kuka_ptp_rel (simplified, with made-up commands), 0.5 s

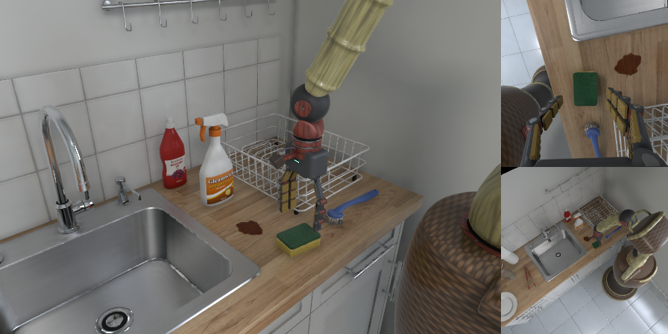R joints -18 2 45 108 -1 25 117, 427 128 1002, 0 -1 -100, 99 -14 0, 92. Torso joints 360. Camera -70 754 1539, 65 -60 -46, -68 -74 0

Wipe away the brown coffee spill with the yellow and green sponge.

PTP_REL {A1 -0.07, A2 0.57, A3 0.37, A4 -0.27, A5 0.24, A6 -0.70, A7 1.20}
